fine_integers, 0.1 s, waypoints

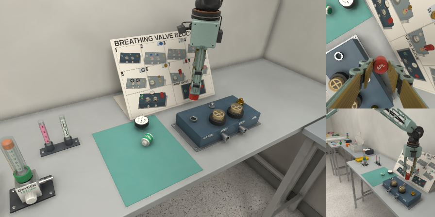R 924 -336 117, -1 1 -100, 80 -61 -1, 39. Base. Camera 367 147 512, 70 -43 -57, -50 -86 4
92419,-33561,11724,-28024,-13892,20,3921,0,0,0

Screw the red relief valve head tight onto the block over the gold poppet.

89068,-40858,13709,-22982,-21452,24,2981,4,57,1
